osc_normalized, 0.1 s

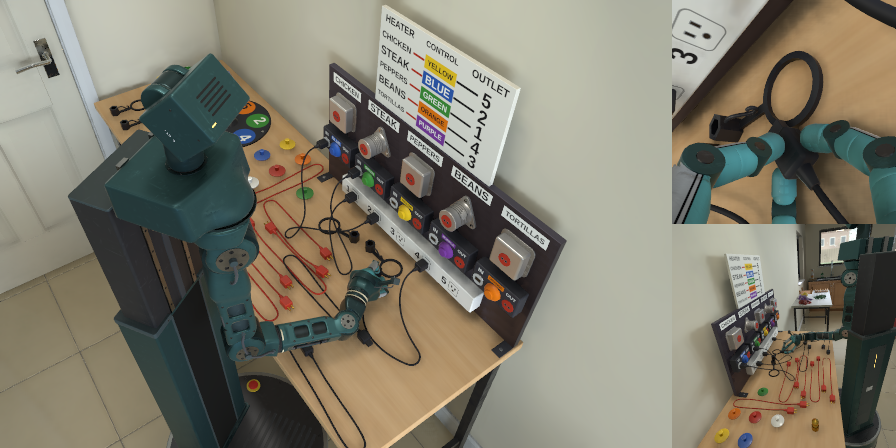R 266 398 22, 2 84 -53, -1 -53 -85, 19, tips 0 -9 152, 19 11 152, -19 11 152. Base. Camera 528 -570 1308, -25 63 -73, 92 38 1

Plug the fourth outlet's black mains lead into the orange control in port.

[-0.004, -0.008, 0.002, 0.000, 0.000, 0.000, 0.99, 0.000, 0.034, -0.019, -0.032, -0.023, -0.029, 0.038, -0.023, -0.028, 0.000, 0.000, 0.000]
